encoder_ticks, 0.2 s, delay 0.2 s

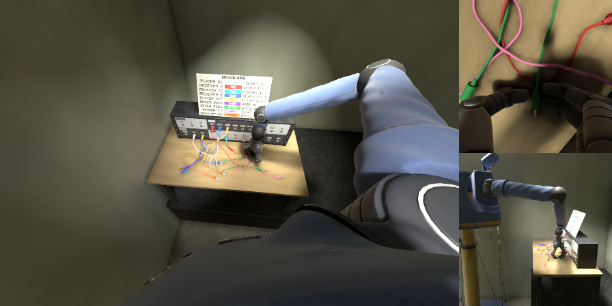R joints 84 53 -121 104 -56 -14 139, 650 -373 2, 2 -2 -100, 100 -1 2, 22, tips 0 -23 158, 15 21 160, -15 21 160. Torso joints 910. Head -19 53. Camera 125 -13 859, 57 -20 -80, -32 -95 1
3000,2646,676,3230,1414,1892,3634,22,0,-23,158,15,21,160,-15,21,160,910,1833,2651

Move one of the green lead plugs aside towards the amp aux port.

2999,2645,675,3228,1415,1893,3627,14,0,-18,156,15,17,158,-15,17,158,910,1834,2650
